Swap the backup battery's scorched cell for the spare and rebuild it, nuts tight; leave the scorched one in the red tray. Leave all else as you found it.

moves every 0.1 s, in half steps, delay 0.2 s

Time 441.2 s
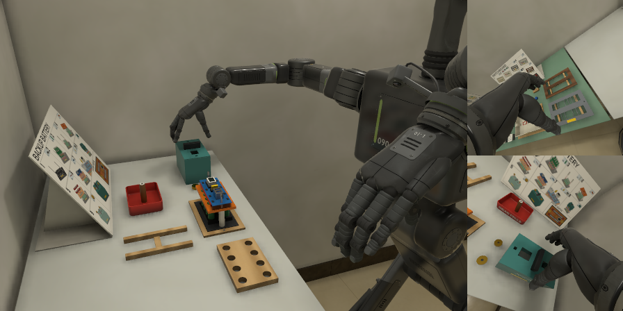C525 R461619549500600500406500467096t516488623i521606624m504606625r487607622l473601604e557570584 L546569349500600500590500543096t515512623i521394624m504394625r487393622l472396602e624564324

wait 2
R500514500
R498530501
R500544500
R500544500
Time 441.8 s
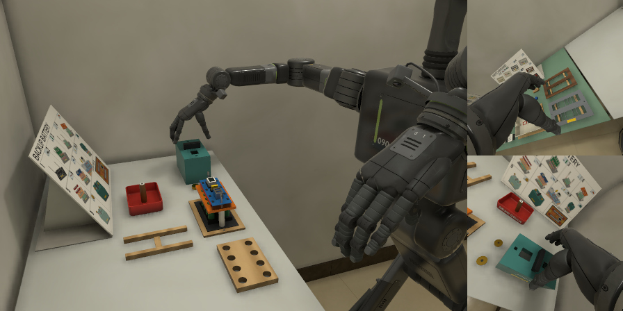C525 R461622549500600500406500467096t516488623i521606624m504606625r487607622l473601604e557570584 L546569349500600500590500543096t515512623i521394624m504394625r487393622l472396602e624564324

R502538499
R502528499
R500514497
hold
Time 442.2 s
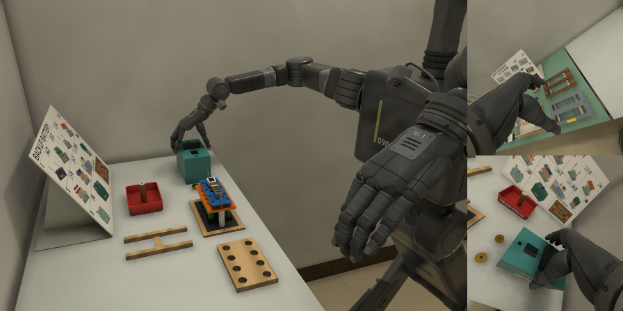C525 R461630549500600500406500467096t516488623i521606624m504606625r487607622l473601604e556570583 L546569349500600500590500543096t515512623i521394624m504394625r487393622l472396602e624564324

hold
hold
Rt499507501i500495501m500495500r500495500l500495503
Rt499512501i500489501m500489500r500489500
Rt500507501i500493501m500489500r500489500
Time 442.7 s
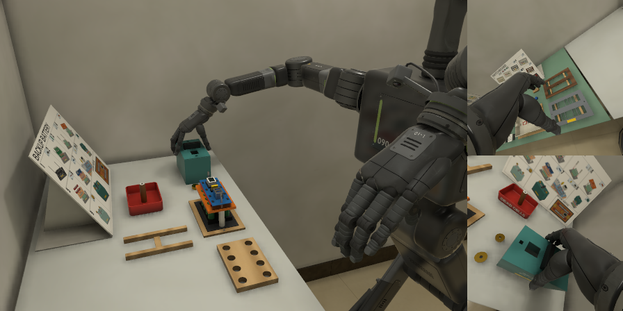C525 R461631549500600500406500467096t515489623i521604625m504605625r488605622l473600605e556570583 L546569349500600500590500543096t515512623i521394624m504394625r487393622l472396602e624564324

Rt500499501i500501500m500495500r500495500l500498501
Rt500507503i500497501m500501500r500499500
Rt500519504i499491501m500498500r500499500
Rt500530504i499484502m500494501r500497500
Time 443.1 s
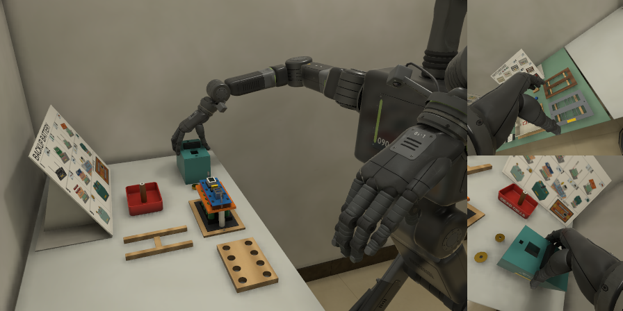C525 R461630549500600500406500467092t515492624i521599626m504598625r487597621l473595607e556570583 L546569349500600500590500543096t515512623i521394624m504394625r487393622l472396602e624564324

Rt500530503i499484502m500492501r500496501
R500490500i500483502m500491500r501494501
R500474500
R500456497r501495501
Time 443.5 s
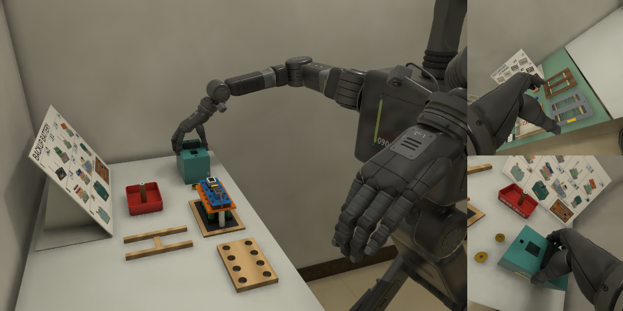C525 R461630549500600500406500467086t516498626i521598626m504598626r487598622l473595607e556570583 L546569349500600500590500543096t515512623i521394624m504394625r487393622l472396602e624564324

R499442496t499527501e506506501
R500430497e503508500
R500414497
R505404487
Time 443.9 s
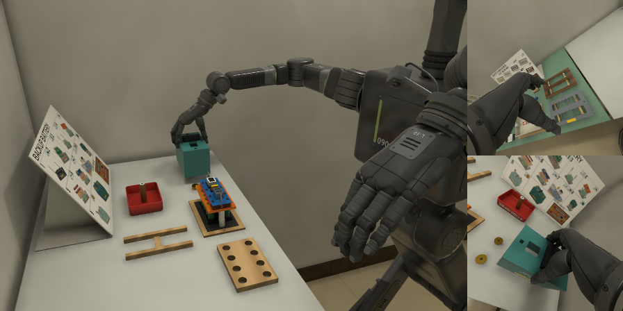C525 R461620549500600500406500467085t515498626i521597626m504598626r488598622l473595607e557571584 L546569349500600500590500543096t515512623i521394624m504394625r487393622l472396602e624564324

R510400469
R518412446t498525501r500496500
R527438420
R533464401
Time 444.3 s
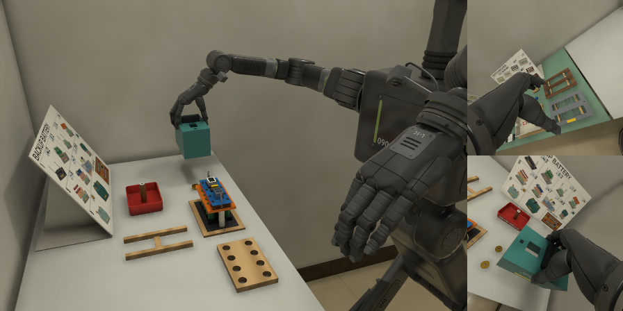C525 R463601544500600500406500467084t515498626i521597626m504598626r488598622l473595607e555570583 L546569349500600500590500543096t515512623i521394624m504394625r487393622l472396602e624564324

R536486394
R536498394
R538502393
R536500394
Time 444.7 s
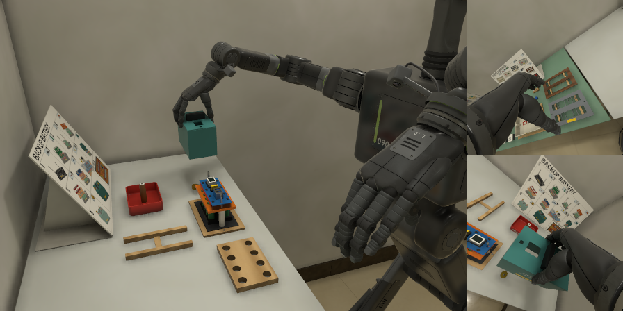C525 R470597523500600500406500467084t514498625i521597626m504597625r487598622l473595607e551567581 L546569348500600500590500543096t515512623i521394624m504394625r487393622l472396602e624564324

R536500394t501525502r500495501
R536500394
R536500397e443476464
R534500408e445472460
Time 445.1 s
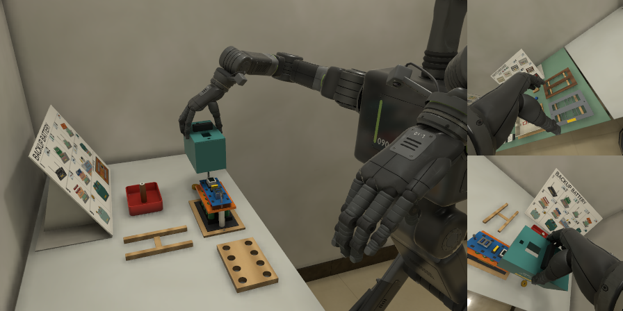C525 R478598502500600500406500467085t514497625i521597626m504597625r487597622l473595607e541564577 L546569348500600500590500543096t515512623i521394624m504394625r487393622l472396602e624564324

R529500419e449472462
R523500438
R517498454
R511498473
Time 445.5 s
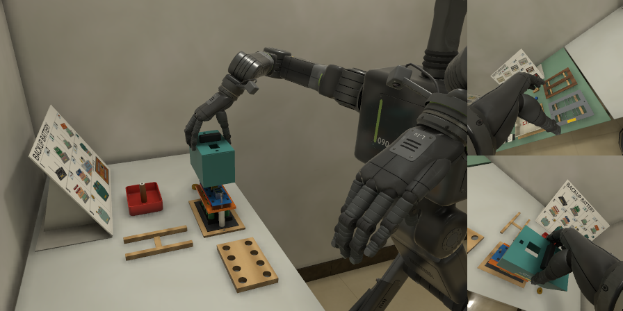C525 R483598485500600500406500467085t514497625i521597626m504597625r487597622l473595607e530559569 L546569348500600500590500543096t515512623i521394624m504394625r487393622l472396602e624564324

R506498488
hold
hold
hold
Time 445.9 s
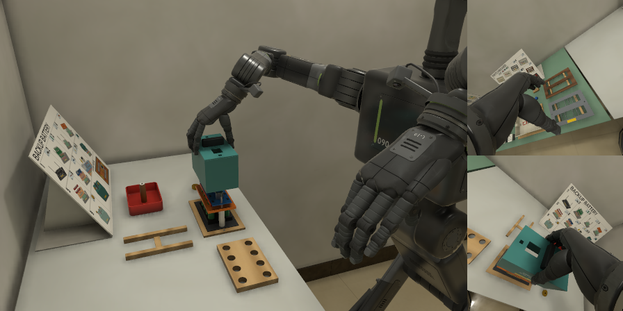C525 R485599482500600500406500467085t514497625i521597626m504597625r487597622l473595607e528558566 L546569348500600500590500543096t515512623i521394624m504394625r487393622l472396602e624564324

hold
hold
Rt500524501
hold
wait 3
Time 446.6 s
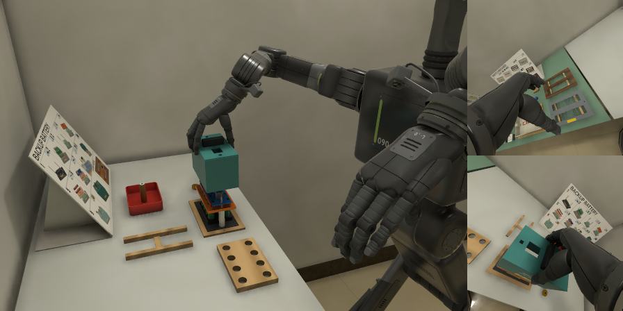C525 R485599482500600500406500467084t515498625i521597626m504597625r487597622l473595607e528558567 L546569348500600500590500543096t515512623i521394624m504394625r487393622l472396602e624564324

hold
hold
hold
R501498502
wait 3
R503514498500500503500
R503534498
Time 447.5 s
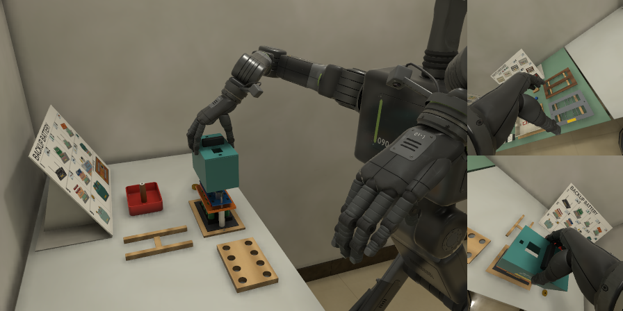C525 R485599482500600500406500467084t515498625i521597626m504597625r487597622l473595607e528558567 L546569348500600500590500543096t515512623i521394624m504394625r487393622l472396602e624564324

R503550498500500503500
R502554499
R500558500
R501558502
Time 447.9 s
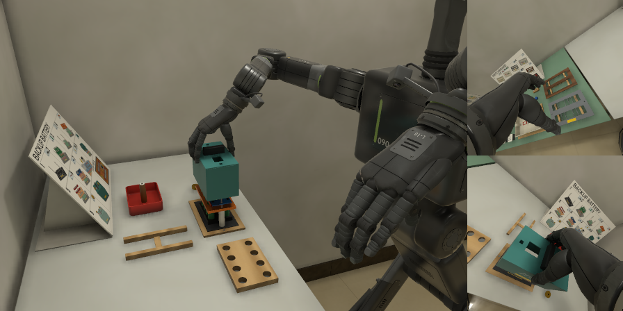C525 R485608481498600499406498467084t515498625i521597626m504597625r487597622l473595607e528560567 L546569348500600500590500543096t515512623i521394624m504394625r487393622l472396602e624564324

R501556502
R502552499
R502544499
R502534499
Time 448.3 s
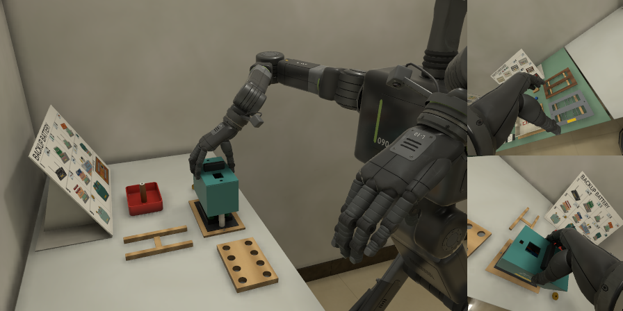C525 R485620482498600499406498467084t514498625i521596626m504597625r487597622l473595607e528563567 L546569348500600500590500543096t515512623i521394624m504394625r487393622l472396602e624564324

R501518502e496500498
Rt499523502i499484501e499494498
hold
hold
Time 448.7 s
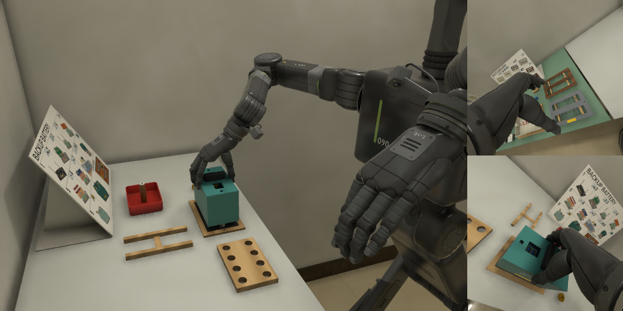C525 R485625482498600499406498467084t514497625i521596626m504597625r487597622l473595607e527564566 L546569348500600500590500543096t515512623i521394624m504394625r487393622l472396602e624564324

hold
R502498499
R502502499
R500506500
R500508500
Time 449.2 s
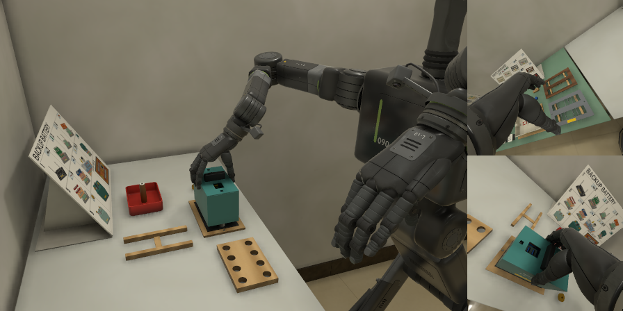C525 R485625481498600499406498467085t514496625i521596626m504596625r487597622l473595607e527564566 L546569348500600500590500543096t515512623i521394624m504394625r487393622l472396602e624564324

R500508500
R502508499
R502506499
R502506499
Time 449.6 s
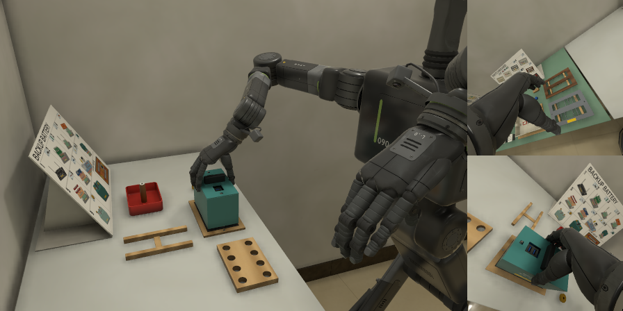C525 R485628482498600499406498467085t514496625i521596626m504596625r487597622l473595607e527564566 L546569348500600500590500543096t515512623i521394624m504394625r487393622l472396602e624564324

R501504502
R501502502
hold
hold
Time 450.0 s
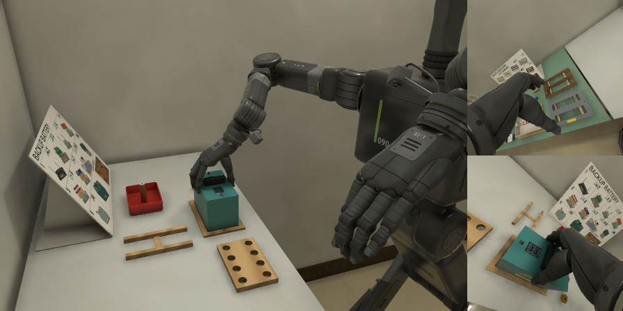C525 R485629481498600499406498467085t514496625i521596626m504596625r487597622l473595607e527565566 L546569348500600500590500543096t515512623i521394624m504394625r487393622l472396602e624564324

R500498500t501524502
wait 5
R503498500t500512502i500492501m500496500r500498500
Rt500501500i500499500m500499500r500500501
Rt500499500i500501500m500501500r500501500l500501500
Rt500499500i500502500m500502500r500502500l500502499
Rt500499500i500502500m500503500r500503500l500503499
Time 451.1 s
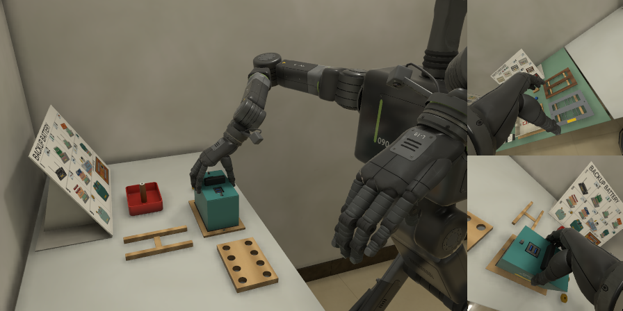C525 R485629482498600499406498467089t514494625i521598625m504598625r487598622l473595607e527565566 L546569348500600500590500543096t515512623i521394624m504394625r487393622l472396602e624564324

Rt500499500i500502501m500503500r500503500l500504498
Rt500496499i500506499m500507500r500507500l499508496
Rt501495499l499507496
Ri500504499
Rr501502499
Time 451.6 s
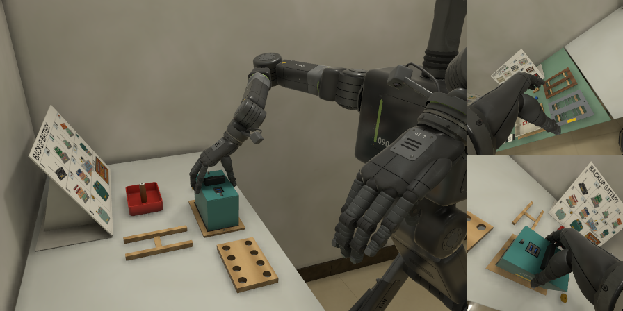C525 R485629482498600499406498467096t514491624i521603625m504603626r487604622l472601604e527565566 L546569348500600500590500543096t515512623i521394624m504394625r487393622l472396602e624564324

hold
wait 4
R500498500
R500490500
R500474500
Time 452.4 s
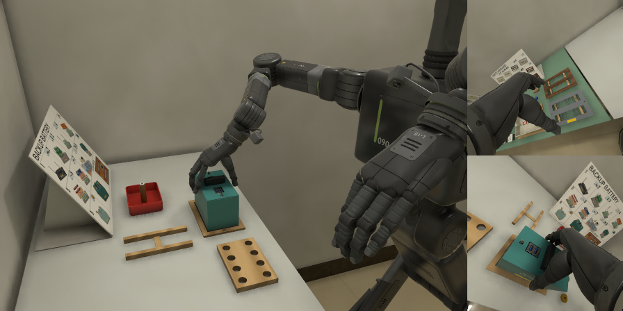C525 R485629482498600499406498467096t515488623i521606624m504606625r488607621l472604602e527565566 L546569348500600500590500543096t515512623i521394624m504394625r487393622l472396602e624564324

R502458499
R502448499
R500450500
R501460502
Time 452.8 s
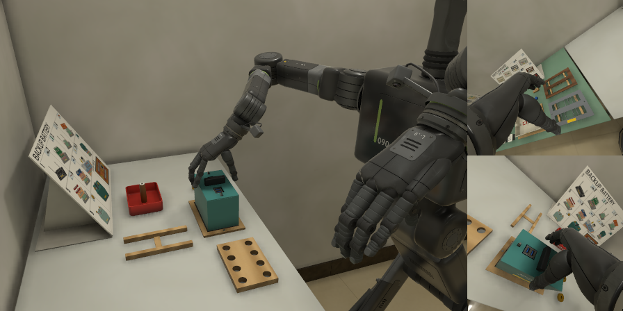C525 R485622481498600499406498467096t515488623i521606624m504606625r488607621l472604602e528563567 L546569348500600500590500543096t515512623i521394624m504394625r487393622l472396602e624564324

R501474502
hold
hold
hold
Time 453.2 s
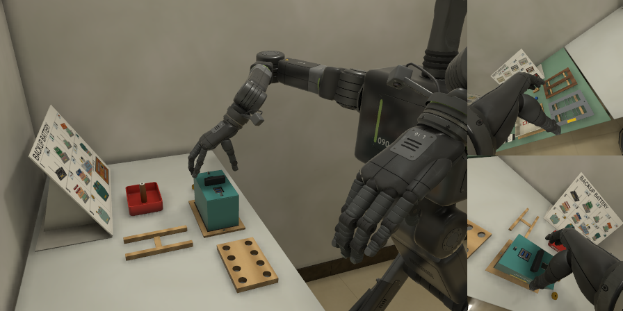C525 R485616482498600499406498467096t515488623i521606624m504606625r488607621l472604602e528562567 L546569348500600500590500543096t515512623i521394624m504394625r487393622l472396602e624564324

hold
Rl501498501
R502498499m501501500r500498500
Ri501500500r499480501l501493504
Ri502500500m502501500r500449487l503464505
Ri503501500m502500500r502438458l507440485
Rr502458448l506447459
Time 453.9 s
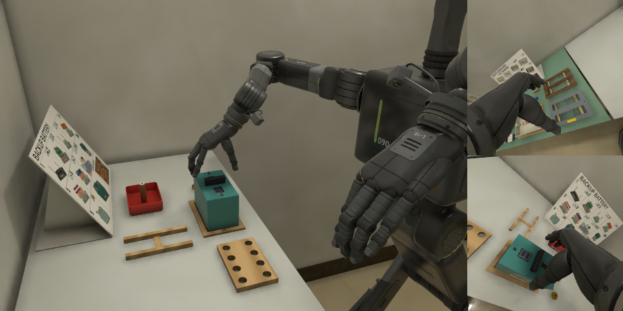C525 R485616482498600499406498467096t515488623i522604625m505606626r487581621l473591608e528562567 L546569348500600500590500543096t515512623i521394624m504394625r487393622l472396602e624564324

Rr502486461l505475456
Rl501496475
hold
Rt500508502i500497501m500497500r500500498l500501495
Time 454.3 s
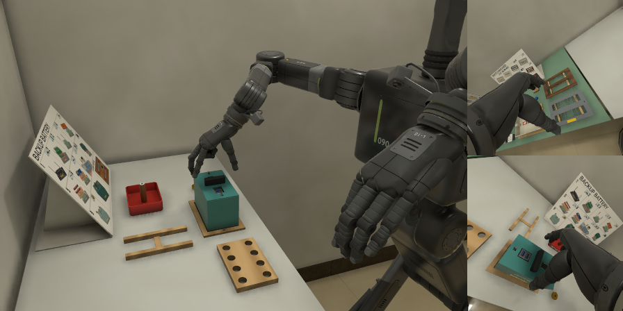C525 R485616482498600499406498467096t515488623i524606624m506606626r490540568l479538565e528562567 L546569348500600500590500543096t515512623i521394624m504394625r487393622l472396602e624564324

R500498500t500514502i500492502m500492500
Rt500516501i500487501m500489500
Rt500512500i500488500m500489500
Rt500510500i500491500m500488500
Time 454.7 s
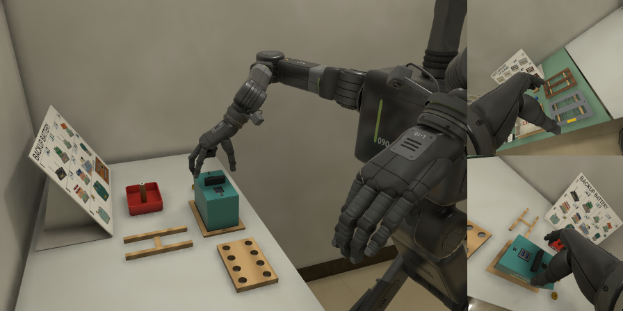C525 R485616482498600499406498467083t515501625i524597626m506599625r490540566l479539560e528562567 L546569348500600500590500543096t515512623i521394624m504394625r487393622l472396602e624564324

Rt500511500i500490500m500488500
Rt500514500i500489500m500488500
Rt500511500i500490500m500488500
Rt500503500i500489500m500488500
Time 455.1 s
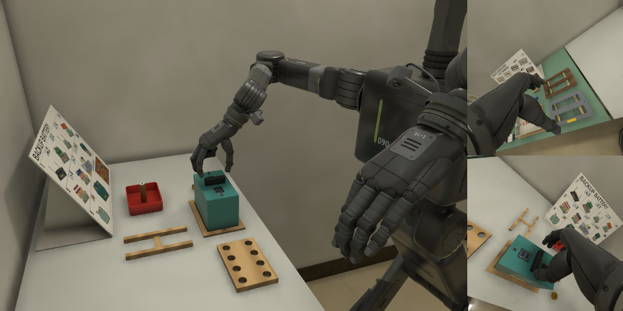C525 R485616482498600499406498467054t515515625i524583626m506584626r490540566l479539560e528562567 L546569348500600500590500543096t515512623i521394624m504394625r487393622l472396602e624564324

Rt500502500i500495500m500495500
Rt500498500
Rt500507499i499496499m500497499r500500499l500500499
Rt500501500i500497500m500498500r500501500l501500500
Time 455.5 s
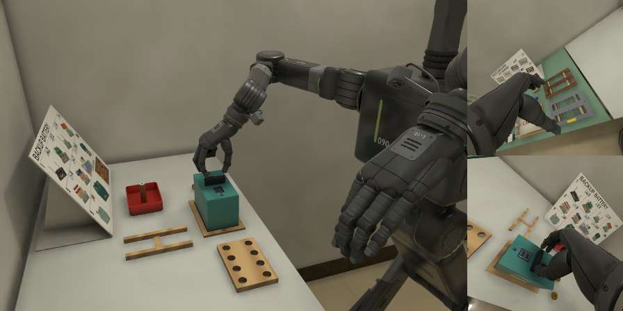C525 R485616482498600499406498467040t515519625i524575626m506574626r490540566l479539560e528562567 L546569348500600500590500543096t515512623i521394624m504394625r487393622l472396602e624564324

Rt500506499i500496499m500496499
R500496500t500499500i501500500m501500500r500500501
R500482507500494500500i500501500m500501500
R498468518500484500500m500501500
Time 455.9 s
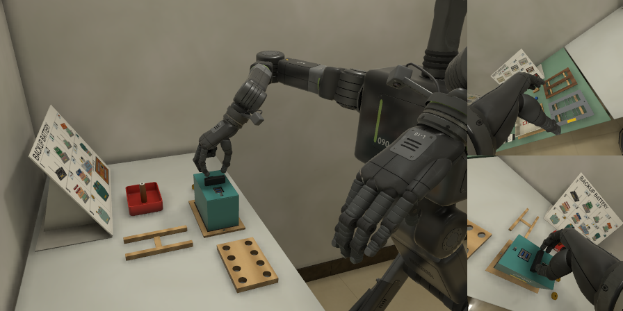C525 R485616482498600499406498467032t515524624i524571625m506571625r490540566l479539560e528562567 L546569348500600500590500543096t515512623i521394624m504394625r487393622l472396602e624564324

R498472543502464499500
R497484566502446499500
R494494579499436498500
R494496579499434498500
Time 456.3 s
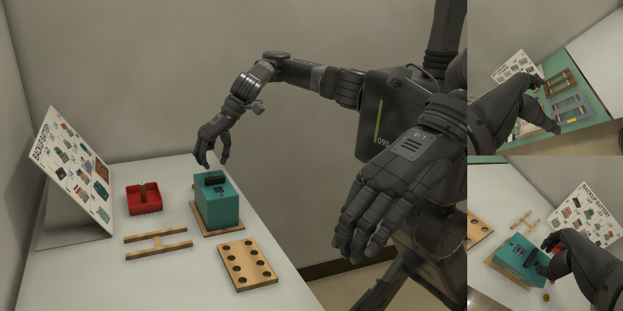C525 R485611489499600500416499446035t515522624i524572625m506572625r490540566l479539560e538564575 L546569348500600500590500543096t515512623i521394624m504394625r487393622l472396602e624564324

R493498578500432500500
R492498576501430502500
R492502579500428500500
R494512585502424499500
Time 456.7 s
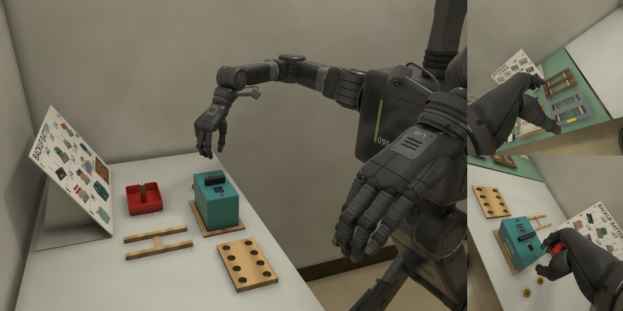C525 R483611506499600500449499414036t515522624i524572625m506572625r490540566l479539560e549567581 L546569349500600500590500543096t515512623i521394624m504394625r487393622l472396602e624564324

R494528582502426499500
R495558567500438500500
R496584547500456500500
R499598523503476500500
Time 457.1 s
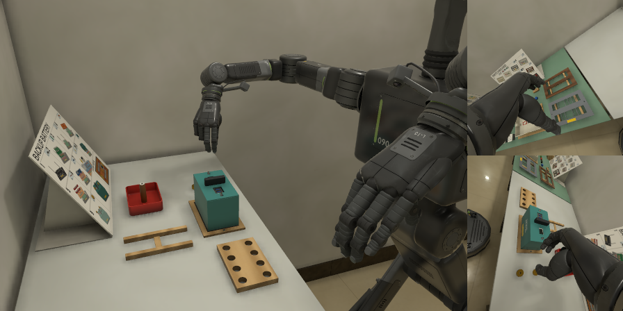C525 R482617522500600499496499400036t515522624i524572625m506572625r490540566l479539560e548566580 L546569349500600500590500543096t515512623i521394624m504394625r487393622l472396602e624564324

R500596507
R502584499
R502568499
R502548499
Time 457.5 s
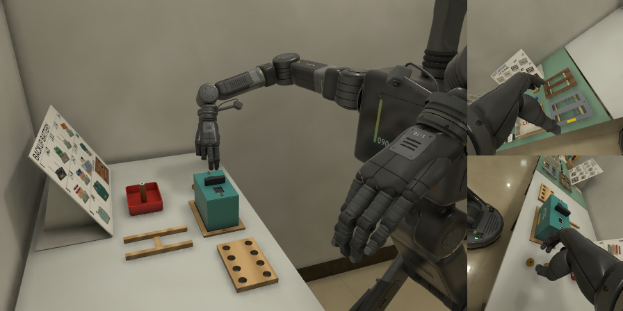C525 R481636525500600500506500400036t515522624i524572625m506572625r490540566l479539560e543567578 L546569348500600500590500543096t515512623i521394624m504394625r487393622l472396602e624564324

R502534499
hold
R500504500
hold
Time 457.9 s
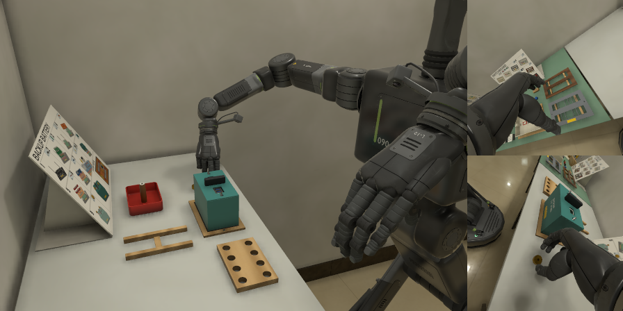C525 R481644525500600501506501400036t515522624i524572625m506572625r490540566l479539560e541567577 L546569348500600500590500543096t515512623i521394624m504394625r487393622l472396602e624564324

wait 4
R500496497
hold
hold
R500498497
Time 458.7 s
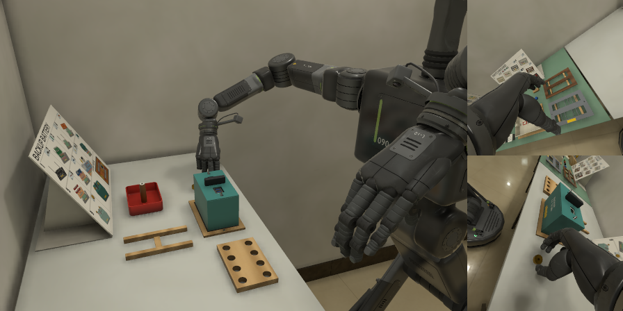C525 R481644525500600501506501400036t515522624i524572625m506572625r490540566l479539560e541567577 L546569348500600500590500543096t515512623i521394624m504394625r487393622l472396602e624564324

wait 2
R502510499
R503522500
R503528500
R502522499
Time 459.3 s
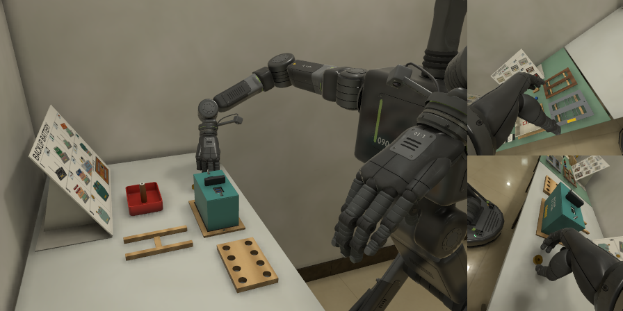C525 R481646525500600501506501400036t515522624i524572625m506572625r490540566l479539560e541567576 L546569348500600500590500543096t515512623i521394624m504394625r487393622l472396602e624564324

R500512497
hold
hold
hold
